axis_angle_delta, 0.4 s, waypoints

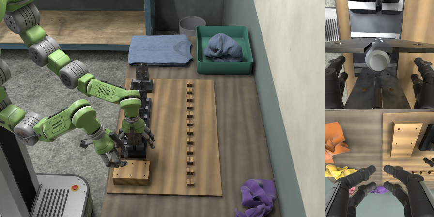R 537 -342 229, 43 0 -90, 0 100 0, 14, tips 18 -15 146, 18 15 147, -18 15 147, -18 -15 146. L 558 -108 71, 2 5 -100, 100 0 2, 126, tips 19 74 146, 18 -74 147, -18 -74 147, -18 74 147. Base. Camera 751 -1300 1369, -4 73 -68, 100 5 -2

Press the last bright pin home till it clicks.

right position: 0.3 -0.1 -0.2; rotation: 0.14 0.99 -0.01 0.1; gripper: 5.0; thumb: 0.0 -2.0 0.0; index: 0.0 2.0 -0.1; middle: 0.0 2.0 0.0; ring: 0.0 -2.0 0.0
left position: -0.2 0.4 6.1; rotation: 0.80 0.59 0.00 1.7; thumb: 0.0 0.0 0.0; index: 0.0 0.1 0.0; middle: 0.0 0.0 0.0; ring: 0.0 0.0 0.0
base: 0.0 0.0 0.0
